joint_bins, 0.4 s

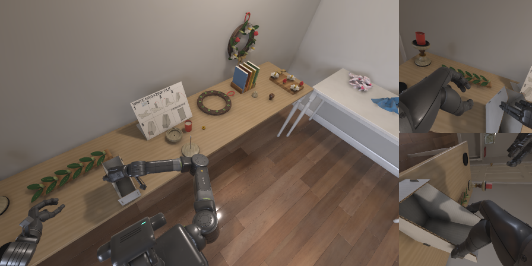R joints 75 33 -68 108 51 -55 -28, 548 -18 994, 72 -3 -70, 4 100 0, 96, tips 14 -8 124, 24 105 124, 6 100 126, -10 40 61, -21 40 55. L joints 59 75 -35 130 64 -61 101, 470 233 1115, 37 -70 -62, -88 -47 0, 24, tips 15 -27 124, 24 -66 126, 7 -67 126, -10 -40 66, -21 -39 59. Torso joints 271. Base. Camera -79 -68 1961, 48 -40 -78, -59 -80 4

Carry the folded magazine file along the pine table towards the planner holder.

139 128 134 134 139 115 131 209 128 128 128 128 127 128 128 127 128 128 129 126 127 129 126 128 128 128 128 128 128 128 65 128 128 128 128 128 128 128 128 128 128 128 128 128 128 128 128 128 128 128
